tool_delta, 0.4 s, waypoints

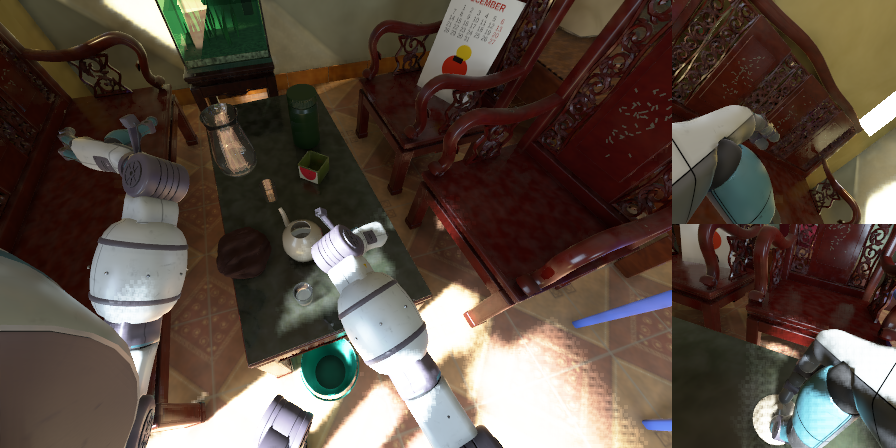R 75 728 409, -12 94 32, 93 -1 36, 7, tips 22 38 152, 24 77 154, 9 55 84. L -511 414 529, -29 20 94, 96 0 30, 119, tips 21 25 145, 30 -141 146, 6 -142 148. Camera 764, 0 84 54, 100 0 0

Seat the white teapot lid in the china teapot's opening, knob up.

R502501501500500500499t500501499i500499500m500500500 L500500500t500500500m500500500
